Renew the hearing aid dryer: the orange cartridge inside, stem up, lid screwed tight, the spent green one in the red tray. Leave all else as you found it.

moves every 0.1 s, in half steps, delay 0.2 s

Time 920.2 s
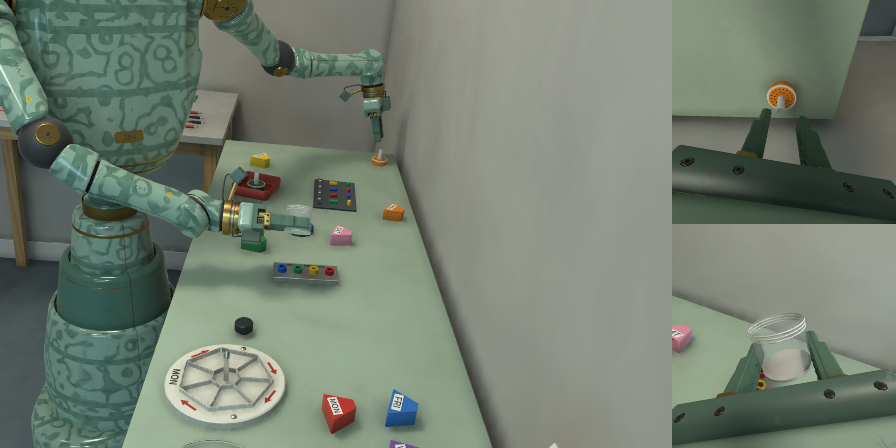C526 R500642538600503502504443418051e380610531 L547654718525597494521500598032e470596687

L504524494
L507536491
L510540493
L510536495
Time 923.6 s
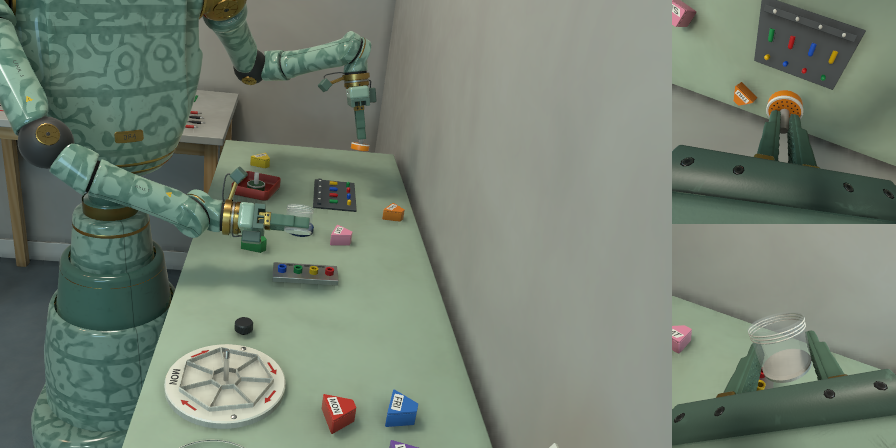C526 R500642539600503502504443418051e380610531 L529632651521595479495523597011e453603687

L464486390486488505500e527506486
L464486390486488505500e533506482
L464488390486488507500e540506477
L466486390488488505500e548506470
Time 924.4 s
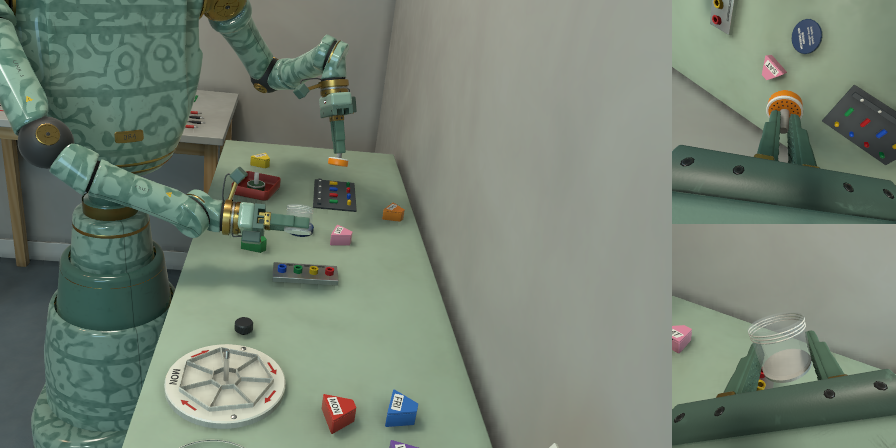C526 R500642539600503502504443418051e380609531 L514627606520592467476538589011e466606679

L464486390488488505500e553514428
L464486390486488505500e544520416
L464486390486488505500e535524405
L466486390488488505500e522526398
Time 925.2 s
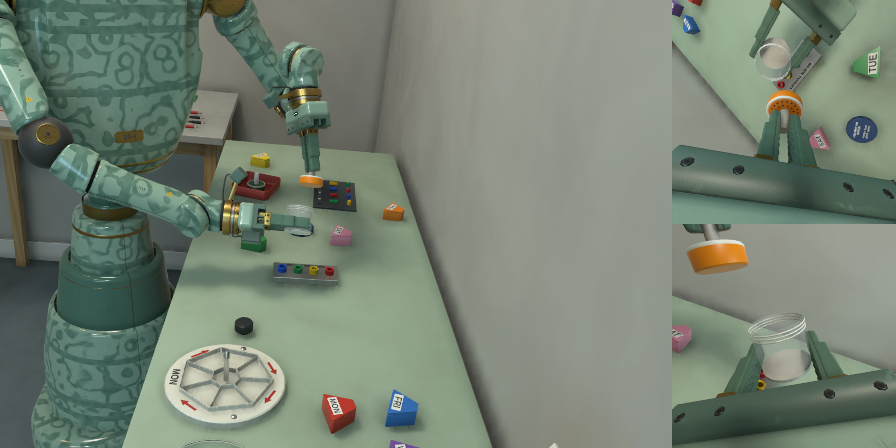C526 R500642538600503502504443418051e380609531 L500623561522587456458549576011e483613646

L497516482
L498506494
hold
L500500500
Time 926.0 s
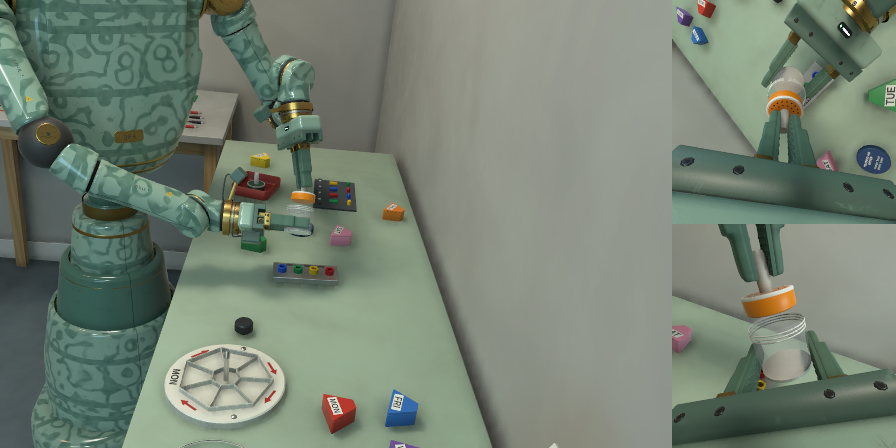C526 R500642538600503502504443418051e380609531 L498627550522586454456551574011e479617638

L497518484
L499522484
L499526482
L499530480
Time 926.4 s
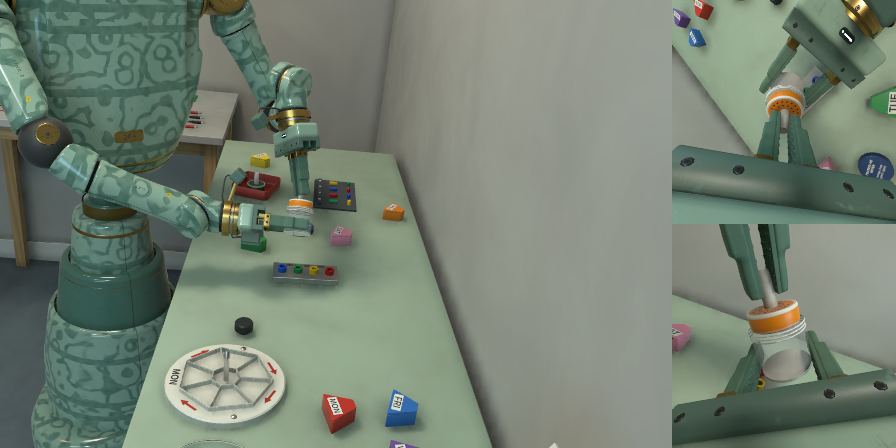C526 R500643538600503502504443418051e380609531 L497630547522586454456551574011e478618636

L498534478
L498538476
L498538476
L500536478
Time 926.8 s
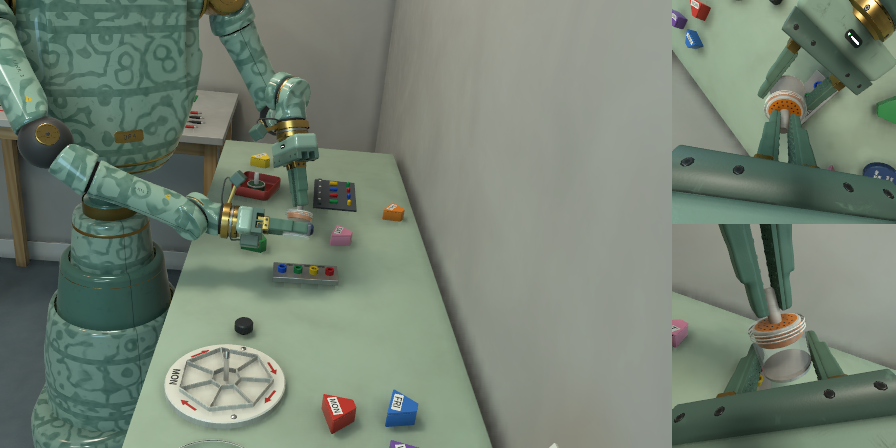C526 R499644537600505501504443418051e380609531 L497635544523586454456551574011e476619635

L501532480
L501524486
hold
hold
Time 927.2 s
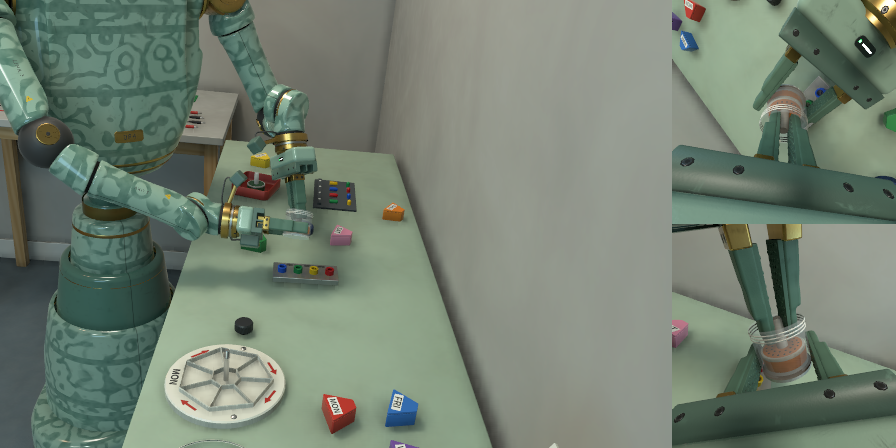C526 R499644537600504501504443418051e380609531 L496640540522586454456551574011e475620633

hold
L500504500
L500496504
L500492506
L501492508
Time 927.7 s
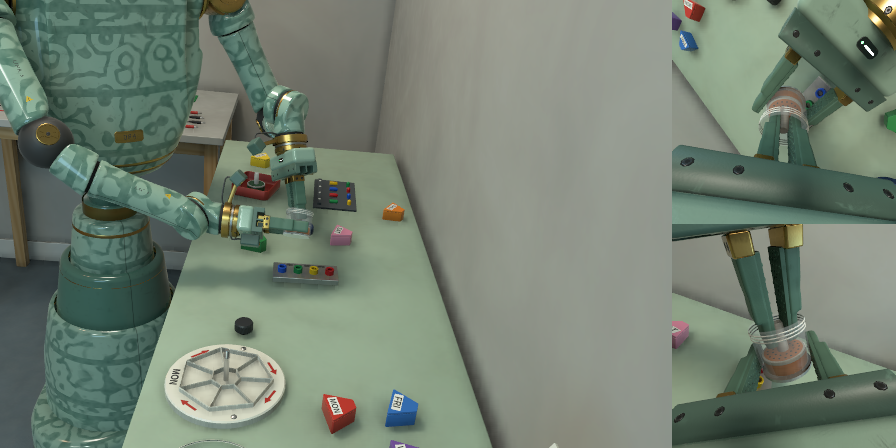C526 R500643538600504502503443418051e380609531 L497639541523586454456551574011e475620633

L498494506
L498494504500500502510
L498496502500500502506
L498496500
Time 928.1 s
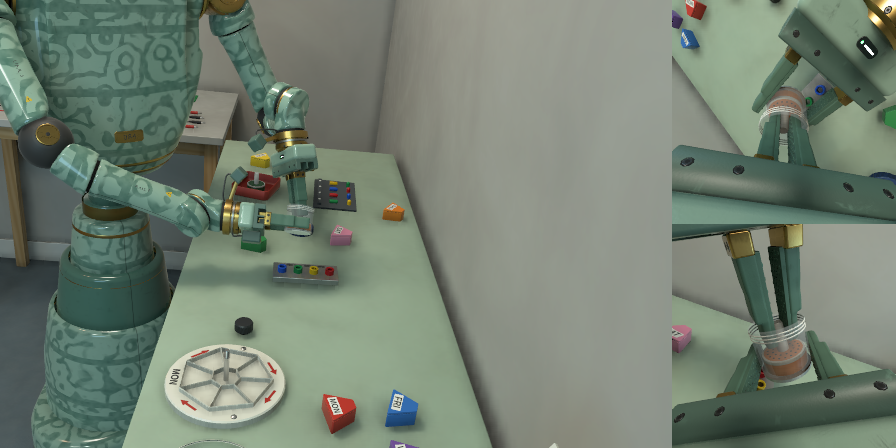C526 R500642539600503502504443418051e380610531 L497638542523586454456551574011e475620633

hold
hold
hold
L501486510
L499472520
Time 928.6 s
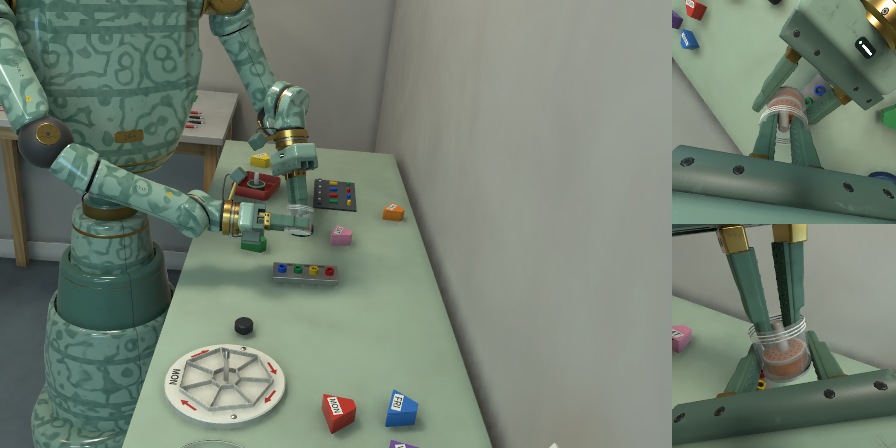C526 R500642538600503502504443418051e380609531 L497638542522586454456551574017e475620633

L501454536
L500450550504502502500
L501478570514508505500
L501514588525512508500
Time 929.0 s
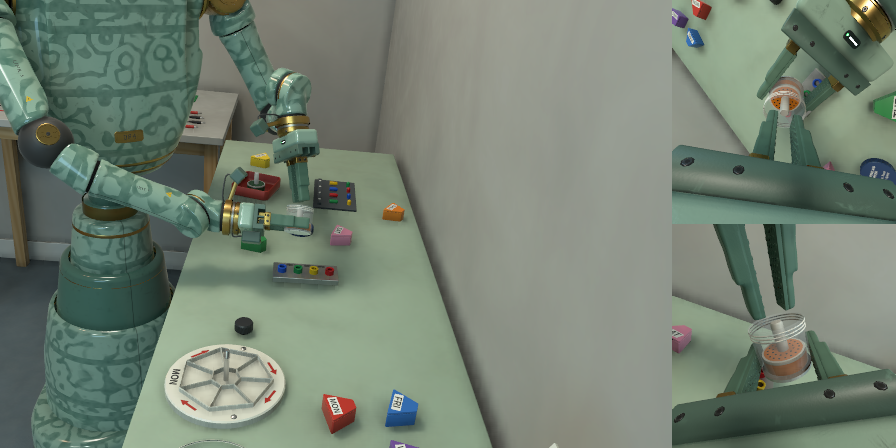C526 R500642538600503503504443418051e380609531 L497631547522586454456551574017e476619635

L499534596531514510500
L499542596533516512540
L499544596533516512540
L499546596535514511540
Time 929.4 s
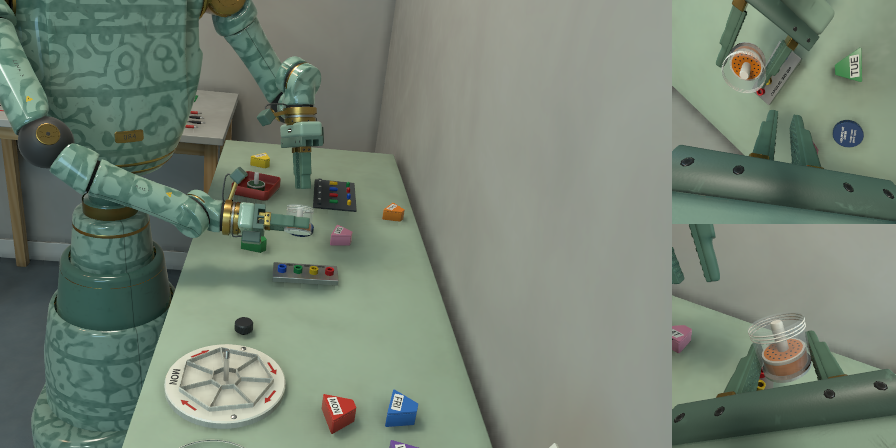C526 R500642538600503503504443418051e380609531 L497633565514594468460535585018e481614646

L499550596535514511517e510472551
L499556588531514512500e497482544
L499570568523512508500e478502530
L501578544514506505500e463520515
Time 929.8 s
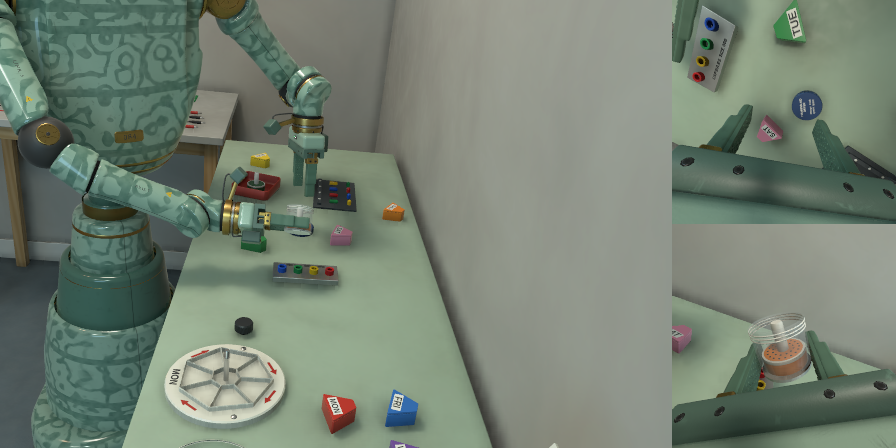C526 R500642538600503502504443418051e380609531 L497644585504599490468511594074e485607659

L498568522508504503500e462526503
L498546506
L498524500
hold
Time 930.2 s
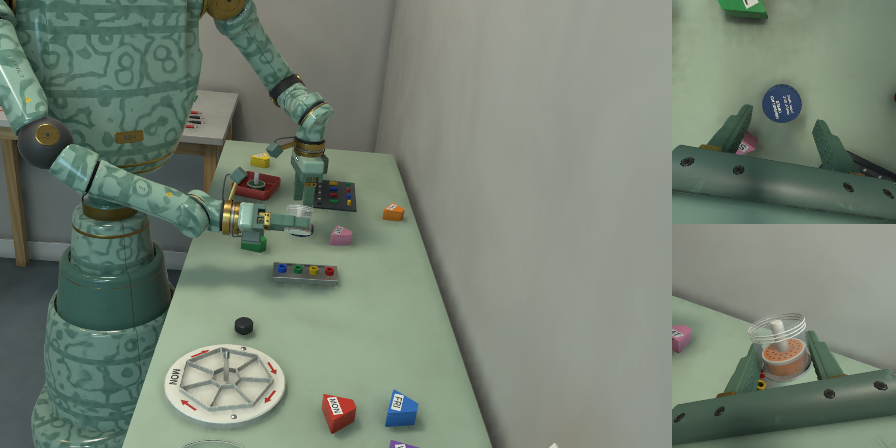C526 R500642538600503502504443418051e380610531 L497658593499600500473500596074e478610663

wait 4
L498498500
hold
L500498500
L500498500
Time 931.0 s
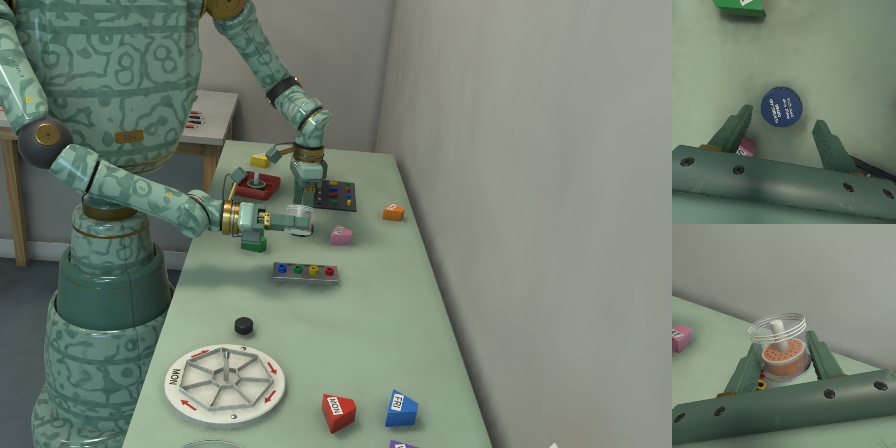C526 R500642538600503502504443418051e380610531 L496660593500600500473500596074e477611663

hold
L500502500
L500512500
L500524498
L502536498
L504540498
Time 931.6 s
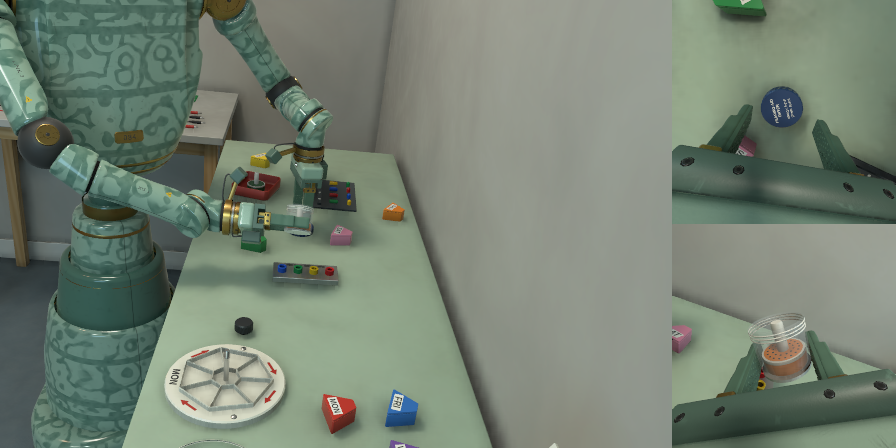C526 R500642538600503502504443418051e380610531 L497661593500600500473500596074e476612662

L502538498
L500530500500500498500
L500518500
hold
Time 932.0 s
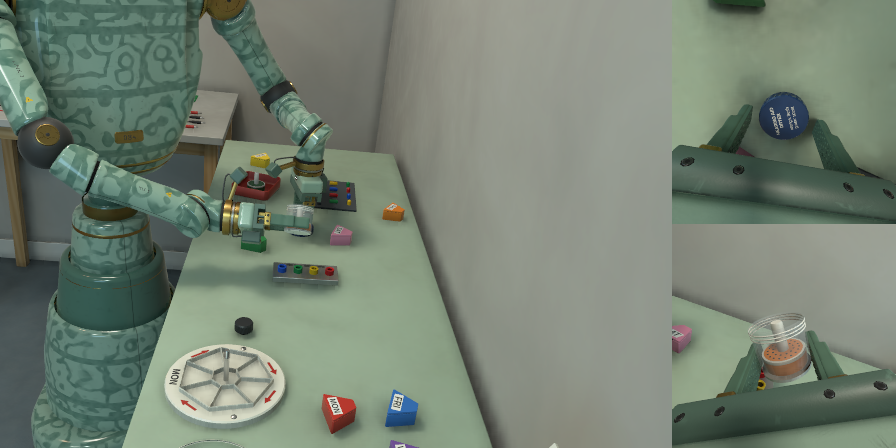C526 R500642538600503502504443418051e380610531 L497669592499600500473500596074e473614661

hold
L500498500500500500460
L500498500500500500460
L500498500500500500460
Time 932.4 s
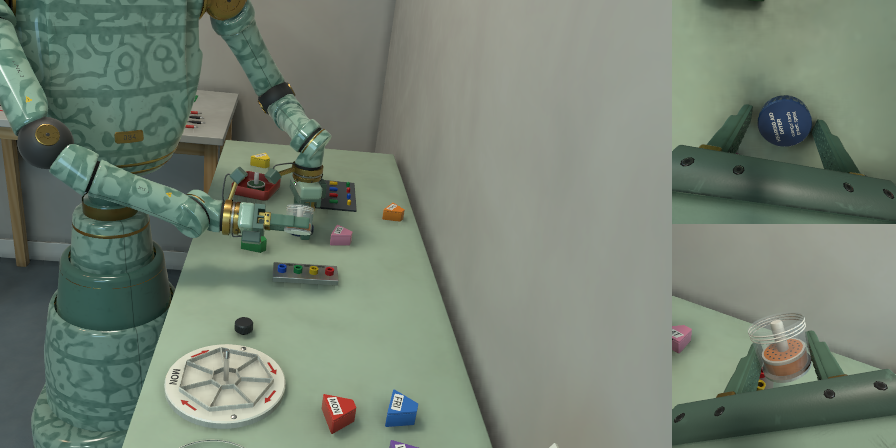C526 R500642538600503502504443418051e380610531 L497671592500600500473500596074e472615661

L500500500500500500490
L500500500500500500490
L498498500500500500490
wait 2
L500500502
hold
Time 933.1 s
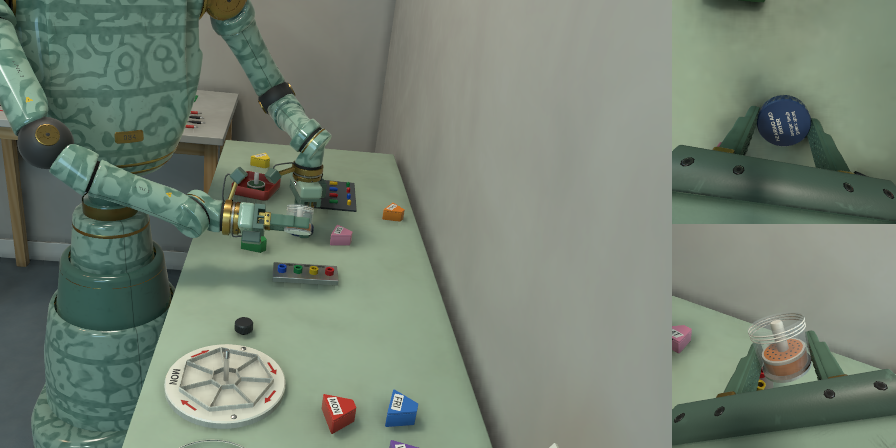C526 R500642538600503502504443418051e380610531 L497671592500600500473500596059e472615660

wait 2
L500482500
L500460500
L500432500e523484506
L498412496498498500500
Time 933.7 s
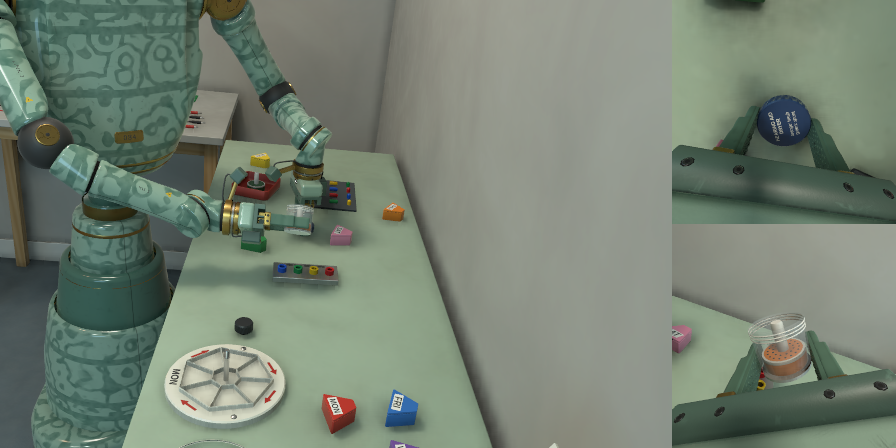C526 R500642538600503502504443418051e380610531 L498669592500600500473500596059e473614661

L499400480492496503500
L499400460484496503500e549472488
L499418436476494504500e528492474
L498436418468490504500e505514462
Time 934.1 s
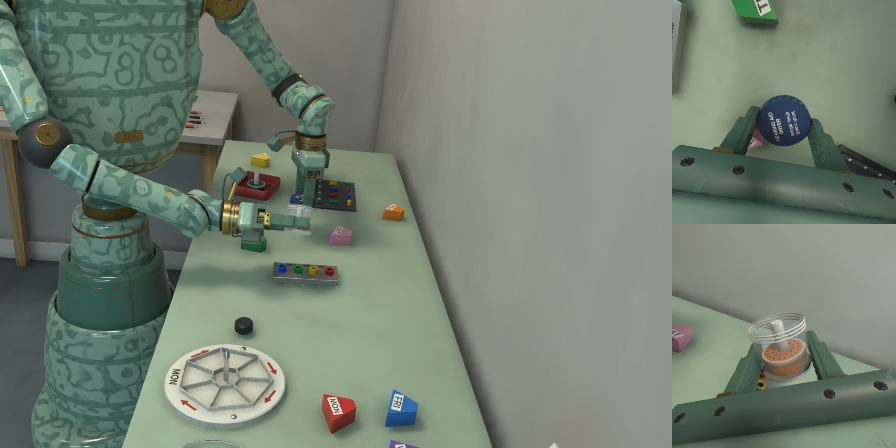C526 R500642539600503502504443418051e380610531 L497650590500600495471504596059e480609662

L497448408462488505500
L497454408462490503500
L497456408462490503500e474536450
L497456408462490503500e466536444
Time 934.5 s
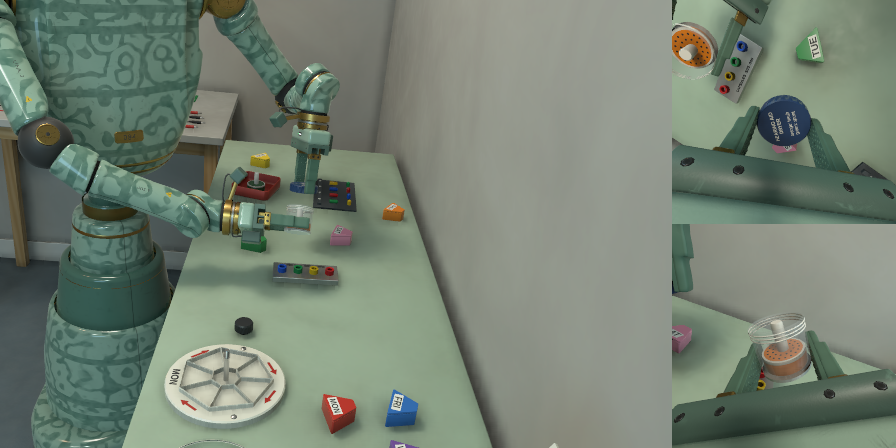C526 R500642538600503502504443418051e380609531 L497638573498596473464525590059e483610655

L497464410464490503500e462536443
L497476412466490503500
L497500434478494502500
L499516460490496499500
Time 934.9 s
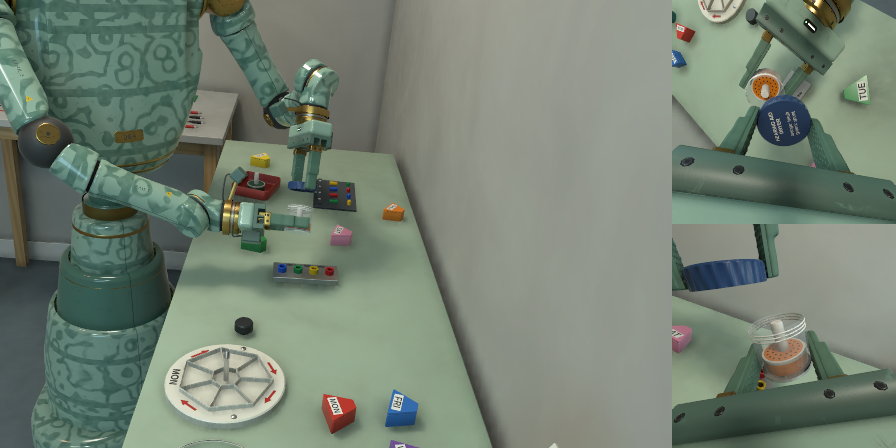C526 R500642539600503502504443418051e380609531 L496630554498586449458546578059e477617643

L499516482
hold
hold
hold
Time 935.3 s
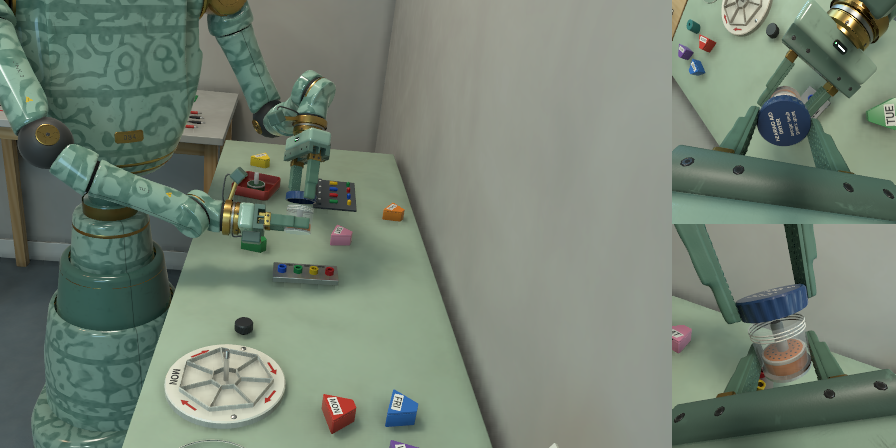C526 R500642538600503502504443418051e380610531 L496632546500582443456551574059e472621637

hold
hold
hold
L500500502
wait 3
L500506496
L499512490
L497514488
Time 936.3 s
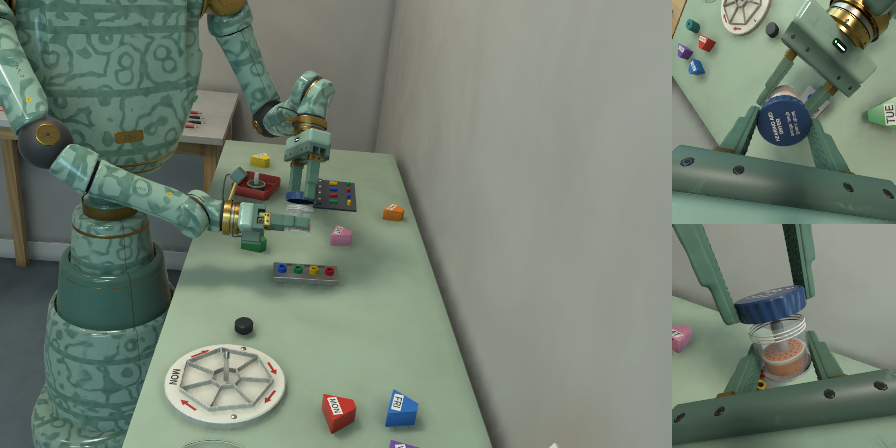C526 R500642538600503502504443418051e380610531 L496632546500582443456551574059e472621637

L497514490
hold
hold
hold
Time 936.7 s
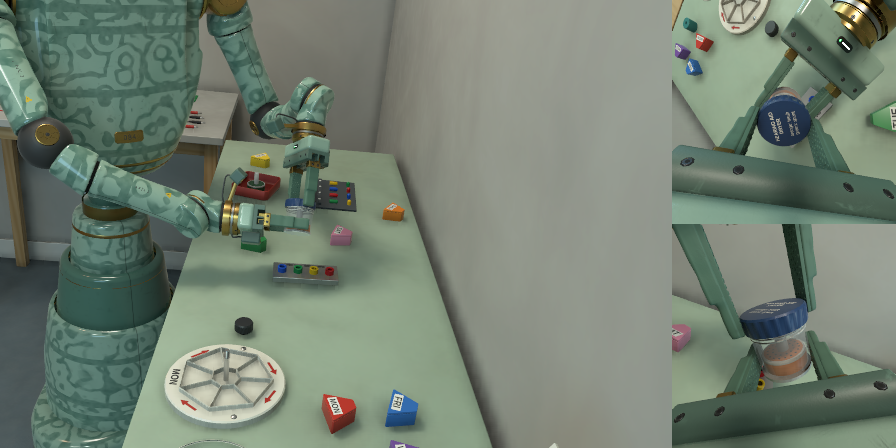C526 R500642538600503502504443418051e380610531 L496635544500582443456551574059e470622636

hold
L500500500499520488500
L500500500498542472500
L500500500499562456500e519490513
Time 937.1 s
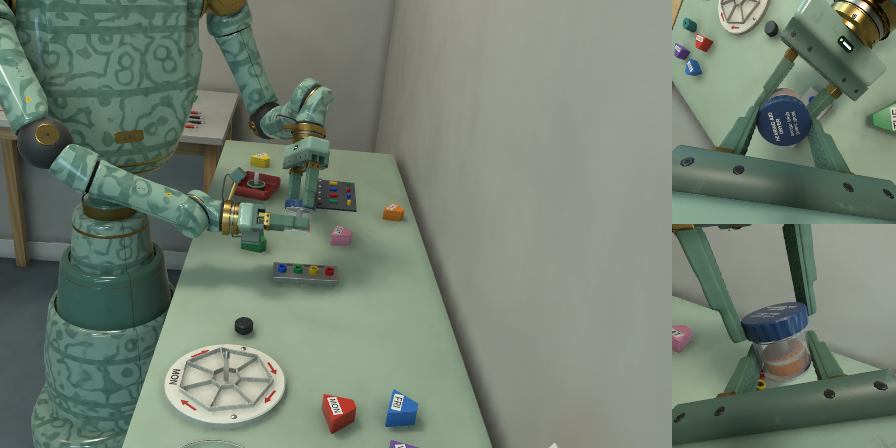C526 R500642538600503503504443418051e380610531 L496635544500582443457552574059e470622635

L498500500498576446500
L498500500498584442500
L498500500498586440500
L500500500498588440500e527482516
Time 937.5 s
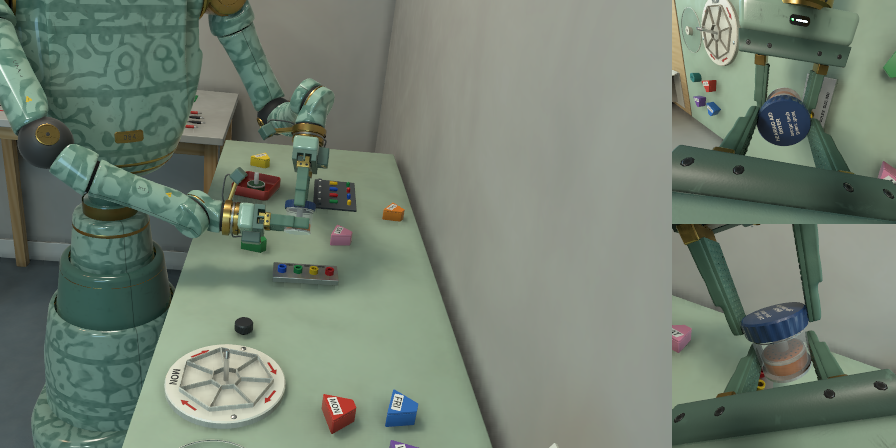C526 R500642538600503503504442418051e380609531 L496635544500582443514557581059e474620638

L498500500498586440500
L498500500498586440500
L498500502498586440500e525482514
L500500502498586442500
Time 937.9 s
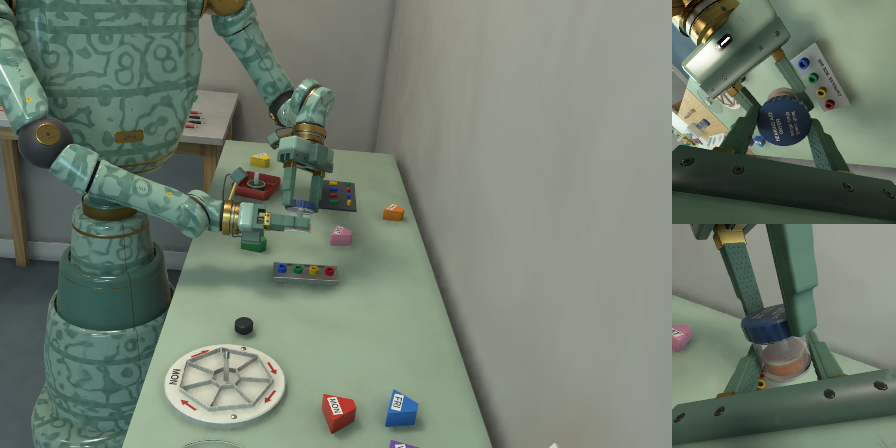C526 R500642538600503502504442418051e380609531 L496635544500582443579535550059e481615642

L500500500498586442500
L500500500498588440500
L498500502498588440500e521480510
L498500502498586442500
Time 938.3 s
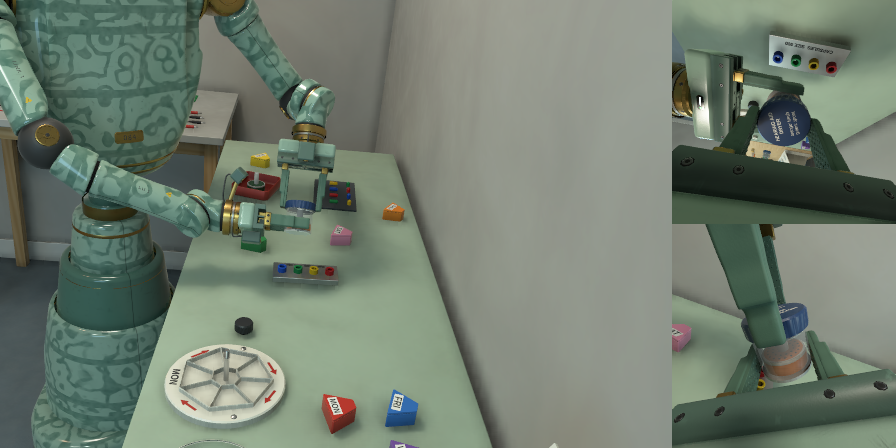C526 R500642538600503502504442418051e380610531 L496635544500582443599494491059e487611644

L498500500498586442500
L500500500498586440500
L500500502498588440500e518480505
L500500502500586440500
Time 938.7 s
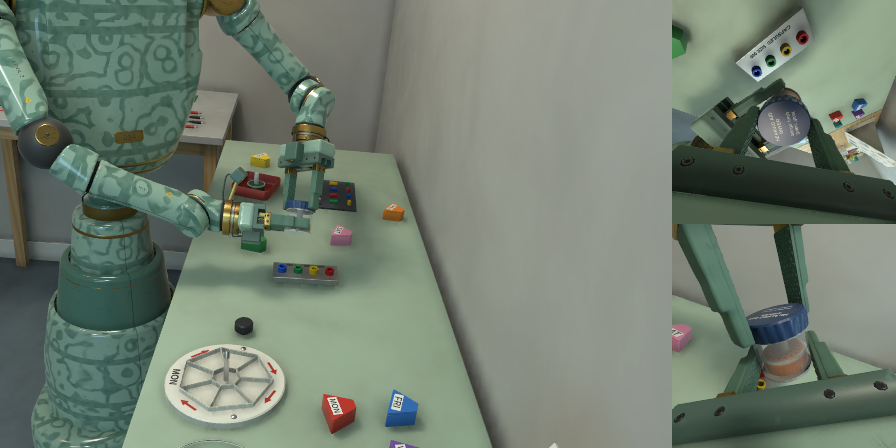C526 R500642538600503502504442418051e380610531 L496635544500582442564456437059e491606646

L498502502500586440500
L500500500498586440500
L500500500498586440500
L500500500498586440500e514482501
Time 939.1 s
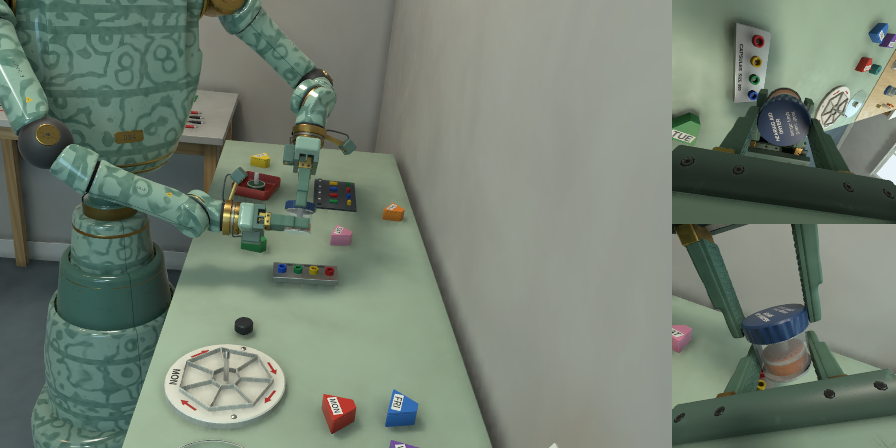C526 R500642539600503502504442418051e380610531 L496636544499582442493442419059e496602647

L500500500498586440500
L498500500498586440500
L498500502498584440500
L498500500498572450500
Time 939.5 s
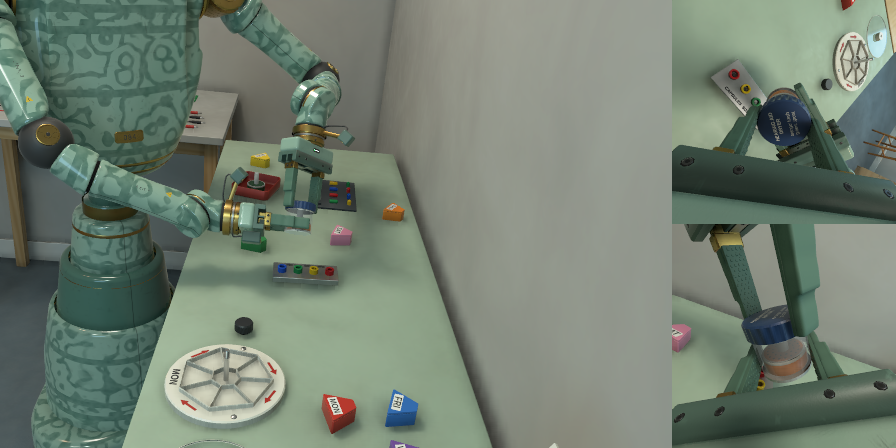C526 R500642538600503502504442418051e380610531 L496636543499582442426461445059e499598647

L500500500499554464510
L500500500499530480500
hold
hold
